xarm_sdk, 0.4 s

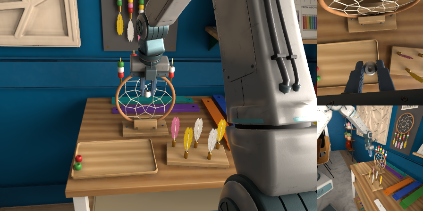R 603 -165 235, 22 -10 -97, -44 -90 0, 21. Base. Camera -22 242 590, 71 -52 -48, -56 -82 5
arm.set_servo_cartesian([603.4, -164.6, 234.9, -179.8, -14.2, -26.0])
arm.set_gripper_position(160)
base.move(0.0, 0.0, 0.0)

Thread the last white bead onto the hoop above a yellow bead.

arm.set_servo_cartesian([650.0, -194.9, 323.7, -179.9, -14.9, -26.5])
arm.set_gripper_position(74)
base.move(-0.1, 0.2, 0.0)
